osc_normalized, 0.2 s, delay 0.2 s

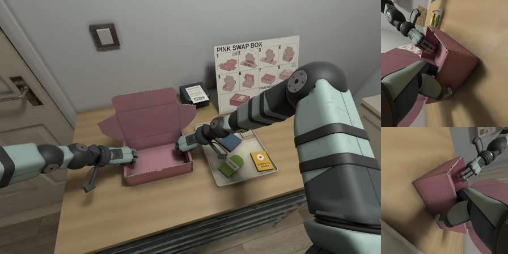R 532 -101 30, 36 5 -93, -1 100 5, 15, tips 13 21 104, 17 49 105, 4 49 106, -10 50 101. L 527 114 39, 35 0 -94, -7 100 -2, 16, tips 9 -24 104, 17 -51 104, 4 -54 104, -10 -54 103. Base. Head -14 49. Camera 131 -19 637, 64 -16 -75, -25 -97 0

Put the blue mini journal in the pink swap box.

[-0.013, -0.002, 0.160, -0.010, 0.124, -0.022, -0.27, -0.003, -0.043, 0.000, 0.000, 0.045, -0.001, 0.000, 0.053, 0.000, 0.000, 0.046, 0.000, -0.016, 0.011, 0.171, -0.016, 0.124, 0.016, 0.32, 0.000, 0.000, 0.000, 0.003, -0.008, 0.000, 0.000, 0.000, 0.000, 0.000, 0.000, 0.000, 0.000, 0.000, 0.000, 0.000, 0.000]
